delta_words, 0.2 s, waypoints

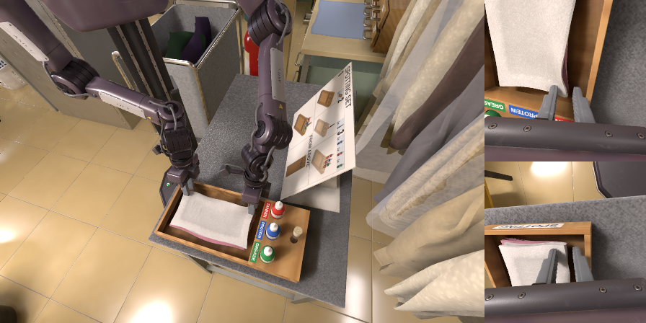R -220 659 342, -7 97 -23, 30 24 92, 22. L -4 658 271, -7 97 -24, 29 25 92, 22. Base. Camera 701, -5 83 56, 100 6 0

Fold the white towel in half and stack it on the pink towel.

R left 2 away 1 tipaway 1 tipright 1 L right 3 away 1 tipaway 1 B500500500
